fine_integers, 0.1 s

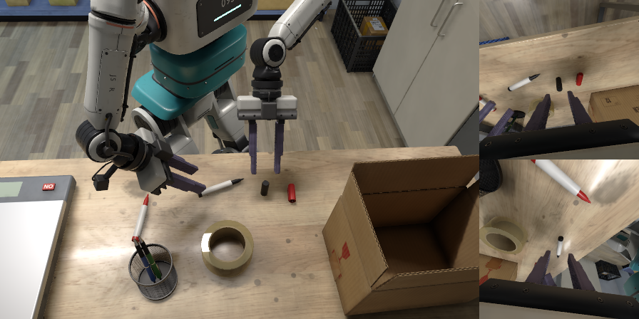R 344 -325 80, 27 55 -79, -89 45 1, 44. L 445 -195 85, 41 -42 -81, 72 69 0, 44. Camera 694 -613 748, -37 48 -80, 76 65 4
34354,-32495,7993,-13347,21704,4639,4447,44526,-19461,8460,9995,23416,-3201,4361

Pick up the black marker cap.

34447,-32200,7387,-13628,21443,4670,4447,44633,-19655,7859,10003,23410,-3203,4362
